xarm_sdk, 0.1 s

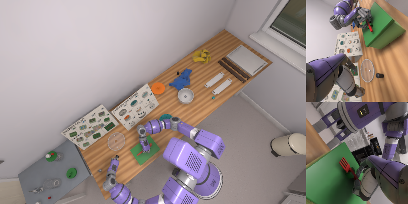R 422 110 122, 8 49 -87, -95 30 8, 0, tips 17 34 106, 21 54 108, 6 45 63, -10 43 56. L 566 335 188, 58 11 -81, -18 98 0, 35, tips 15 -13 124, 15 -81 125, 6 -44 74, -10 -40 66. Base. Camera 193 92 1471, 30 -27 -92, -81 -58 -9
right.set_servo_cartesian([422.5, 110.1, 122.5, 174.9, 29.4, -110.0])
right.set_gripper_position(4)
right.move_thumb(17.2, 34.0, 106.3)
right.move_index(20.8, 54.4, 107.9)
right.move_middle(6.4, 44.7, 62.6)
right.move_ring(-9.8, 43.0, 55.8)
left.set_servo_cartesian([565.5, 334.7, 187.7, -179.9, 35.9, -169.5])
left.set_gripper_position(307)
left.move_thumb(15.1, -12.5, 124.4)
left.move_index(14.7, -80.6, 125.3)
left.move_middle(6.2, -43.8, 73.9)
left.move_ring(-10.4, -40.2, 66.2)
base.move(0.0, 0.0, 0.0)

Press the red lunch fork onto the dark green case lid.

right.set_servo_cartesian([421.1, 110.2, 121.5, 174.8, 29.3, -109.9])
right.set_gripper_position(25)
right.move_thumb(16.2, 32.0, 106.3)
right.move_index(19.8, 56.4, 108.0)
right.move_middle(6.4, 44.7, 63.2)
right.move_ring(-9.8, 43.0, 56.6)
left.set_servo_cartesian([565.2, 334.6, 187.7, -179.9, 35.9, -169.5])
left.set_gripper_position(306)
left.move_thumb(15.0, -12.7, 124.4)
left.move_index(15.1, -81.1, 125.3)
left.move_middle(6.2, -43.8, 74.0)
left.move_ring(-10.4, -40.5, 65.9)
base.move(0.0, 0.2, 0.0)
